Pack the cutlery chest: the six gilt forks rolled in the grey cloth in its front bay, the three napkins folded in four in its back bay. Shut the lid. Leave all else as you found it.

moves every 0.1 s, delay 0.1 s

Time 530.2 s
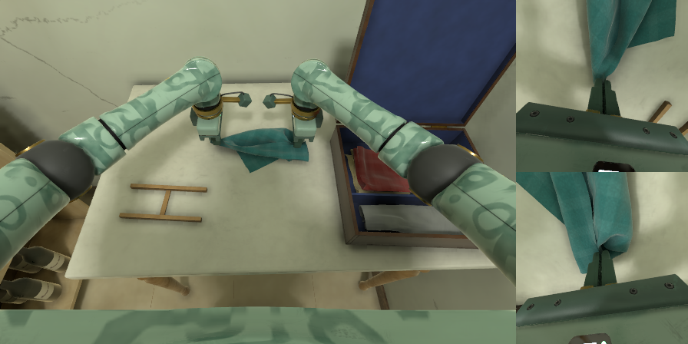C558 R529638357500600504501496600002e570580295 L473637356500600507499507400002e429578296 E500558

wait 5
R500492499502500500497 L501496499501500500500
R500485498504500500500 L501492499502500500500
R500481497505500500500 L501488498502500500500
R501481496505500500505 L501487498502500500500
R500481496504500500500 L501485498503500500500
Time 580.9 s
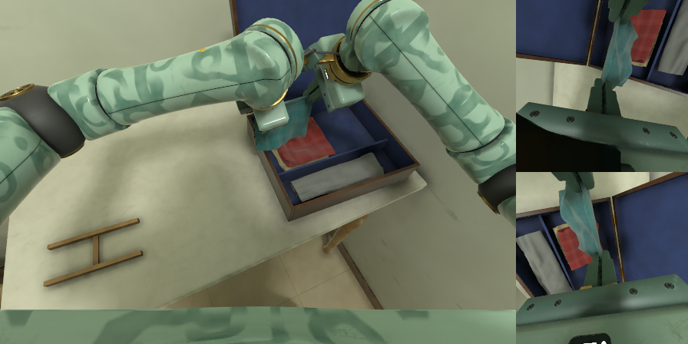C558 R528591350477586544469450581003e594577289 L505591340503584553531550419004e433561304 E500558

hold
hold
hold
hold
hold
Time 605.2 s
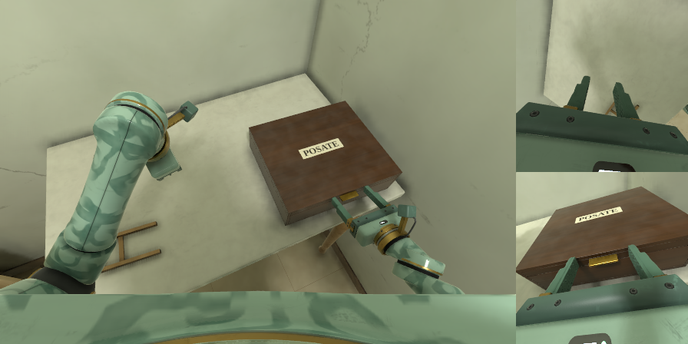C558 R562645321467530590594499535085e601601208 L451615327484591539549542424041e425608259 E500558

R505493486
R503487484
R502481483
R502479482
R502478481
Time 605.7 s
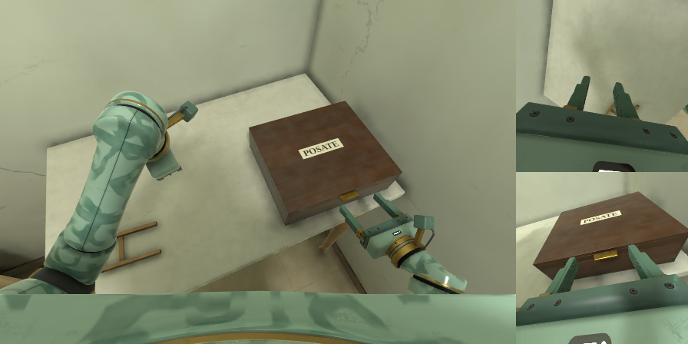C558 R564638312467530589594499535085e603595200 L450615327484591539549542424041e424608259 E500558

R502478481
R501480483
R501487490
hold
R500500500
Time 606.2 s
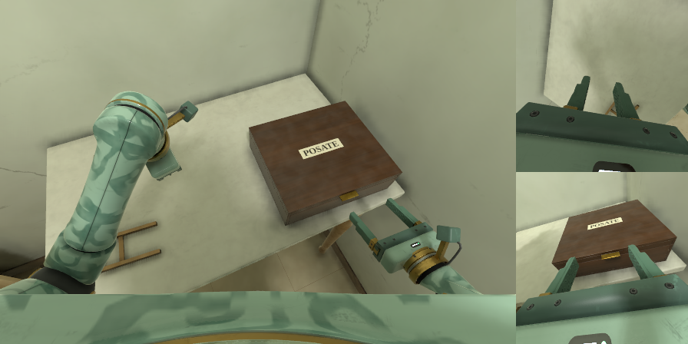C558 R564629305467530589594499535085e607587192 L450615327484591539549542424041e425608260 E500558

hold
hold
hold
hold
hold
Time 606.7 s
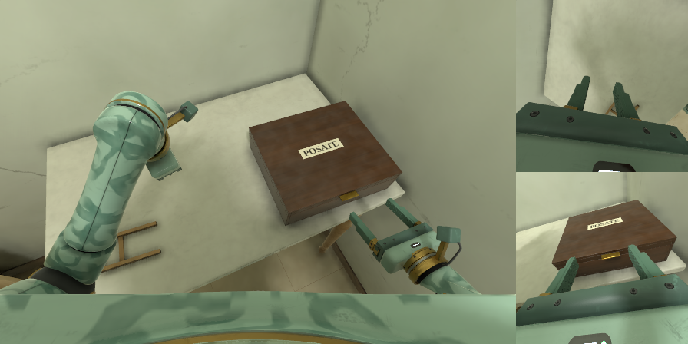C558 R564629305467530590594499535085e606587191 L450615327484591539549542424041e425608259 E500558

hold
hold
hold
hold
hold
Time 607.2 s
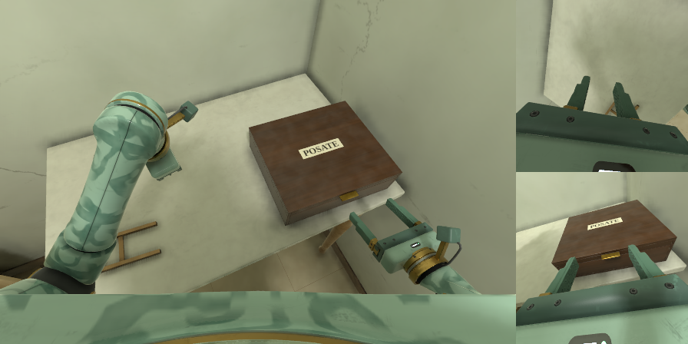C558 R564629305467530590594499535085e606587191 L450615327484591539549542424041e425608259 E500558

done
